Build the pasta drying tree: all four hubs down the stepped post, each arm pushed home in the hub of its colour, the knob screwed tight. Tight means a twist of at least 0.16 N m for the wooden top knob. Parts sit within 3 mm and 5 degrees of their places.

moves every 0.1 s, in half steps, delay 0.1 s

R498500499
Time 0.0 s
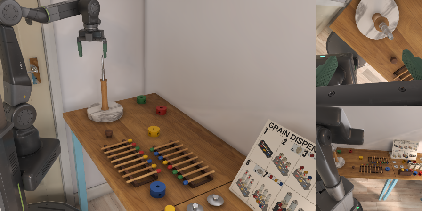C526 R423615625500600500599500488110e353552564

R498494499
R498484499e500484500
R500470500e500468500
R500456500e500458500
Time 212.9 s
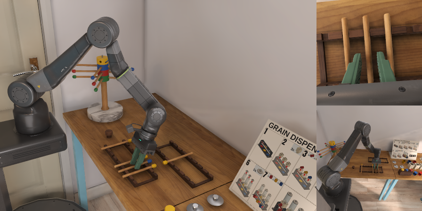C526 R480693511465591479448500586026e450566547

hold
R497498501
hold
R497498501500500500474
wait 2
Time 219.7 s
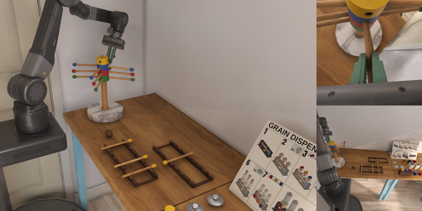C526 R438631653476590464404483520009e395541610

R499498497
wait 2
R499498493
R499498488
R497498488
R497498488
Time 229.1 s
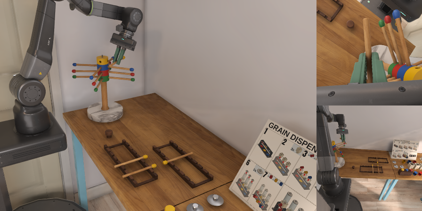C526 R453617612468589468407478530009e397531586

R500502627501474503500
R501516625501476503500
R503526622501478503500
R503528606501482503500
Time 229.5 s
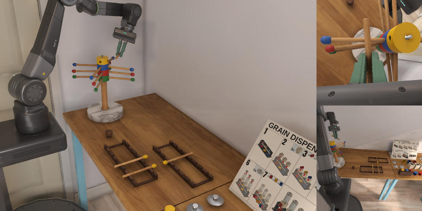C526 R453618640473588462404476512009e401538602

R503528587501488503500
R503520558502492501500
R501512533502494501500
R499504513
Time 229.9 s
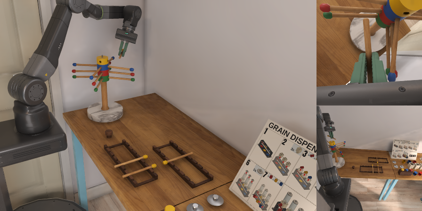C526 R454623657475588460403474503009e405548616

hold
hold
hold
hold
R501500494
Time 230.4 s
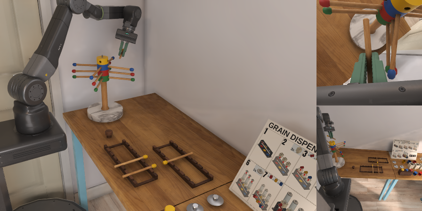C526 R454623658475588460403474502009e405549618

hold
R502498495
hold
hold
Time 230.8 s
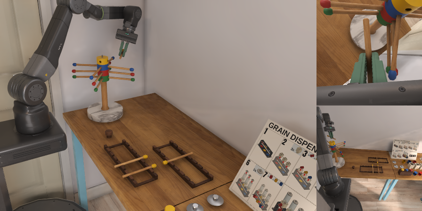C526 R454623658475588460403474502009e405549617

hold
R485498495500506500500
R468498494500512500500
R444496493500520500500
R432496491500524500500
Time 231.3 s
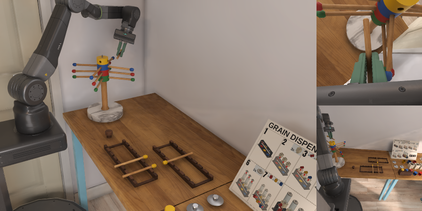C526 R450623657473588461404474508009e404548616

R440498493501522498500
R459498493500516500500
R480498491
R493498490
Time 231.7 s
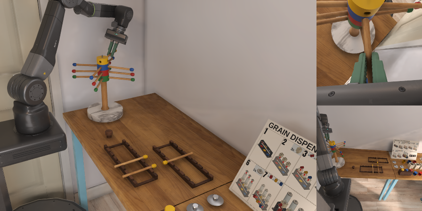C526 R439623656468588465406474522009e398542611

R497498488
R497498488
R495498487
R497498488
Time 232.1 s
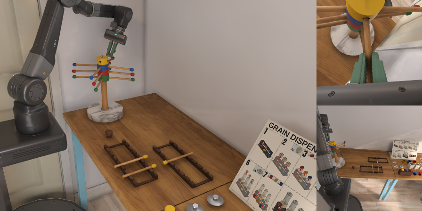C526 R438623654468588466406474522009e397541610

R498498490
hold
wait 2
R500498496
R498498490
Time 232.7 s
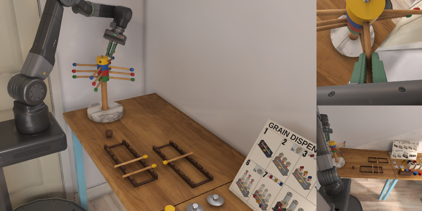C526 R438623653468588465406474522009e397540609

R497498488
R497498488
R497498488
R497498488
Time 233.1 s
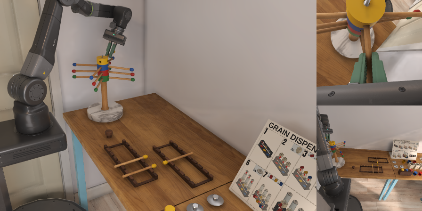C526 R437623651468588466406474522009e396540608

hold
hold
hold
hold
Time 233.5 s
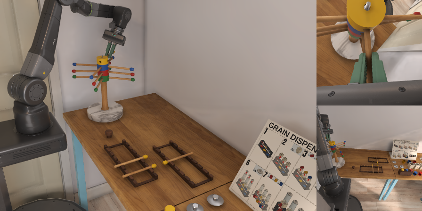C526 R437623650468588466406474522009e396539607

R499500497500500500518
hold
hold
hold
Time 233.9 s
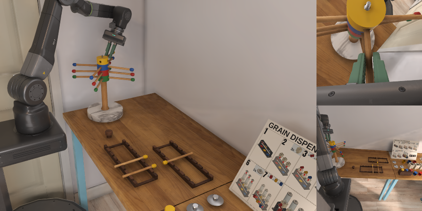C526 R437623650468588466406474522023e396539607

hold
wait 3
R504488502
R508476506
R516470503
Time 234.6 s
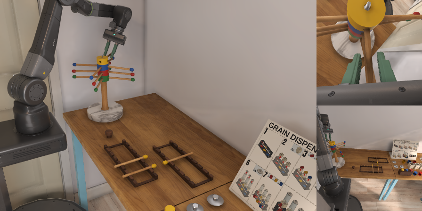C526 R438621650468588465406474522027e396539607

R526468492501502498500
R540476463501504498500
R553484436501506498500
R565494413502508496500
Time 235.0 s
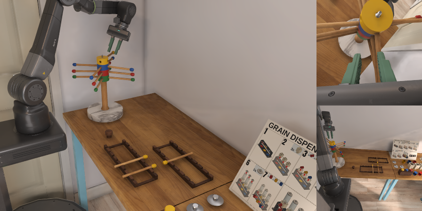C526 R445616646468588466406475524027e398539605

R571498400501510494500
R571506394500512496500
R567514394500514496500
R561522392499516493500
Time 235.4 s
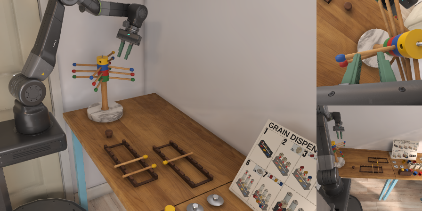C526 R460617625468590470408477532027e403537597

R555530391497518492500
R548542392497522492500
R540554395495524491500
R528564398494524493500
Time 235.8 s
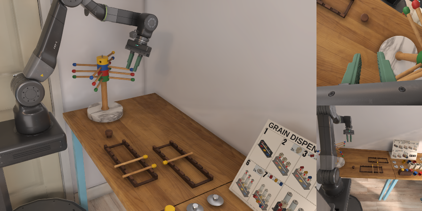C526 R472625602468591473413482546027e410537588

R519572403494526493500
R511578406494528493500
R506584408492526492500
R500586412492524492500
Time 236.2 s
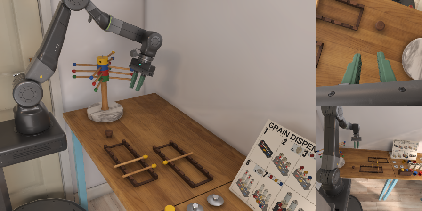C526 R476641581467591476423488563027e417539581

R497588413494524495500
R500586410494522495500
R504584408494520495500
R510578404495518496500
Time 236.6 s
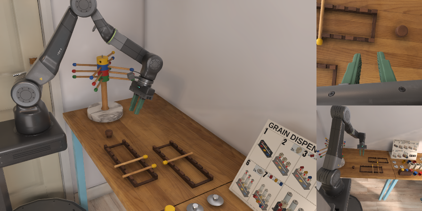C526 R477660561466591478435494576027e427544575

R513572401495516498500
R519568399495512498500
R523562399497510497500
R525550410497510497500
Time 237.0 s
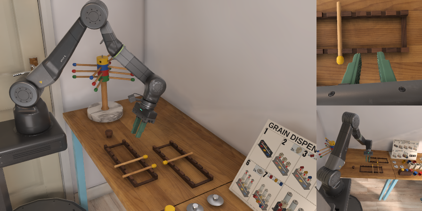C526 R480676539465591479444498583027e439553566

R522538426497506497500
R514524449497504497500
R508514468
R504504486
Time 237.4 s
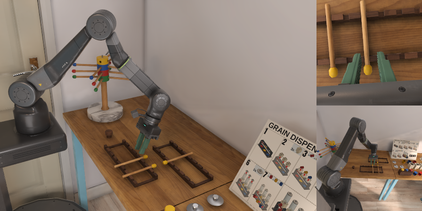C526 R485684525465591479448500586027e447561556

R499500497
hold
hold
hold
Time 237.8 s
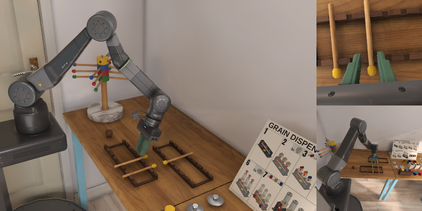C526 R485685524466591479448500586027e448561555

hold
R497498503
R496498505
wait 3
R485504493
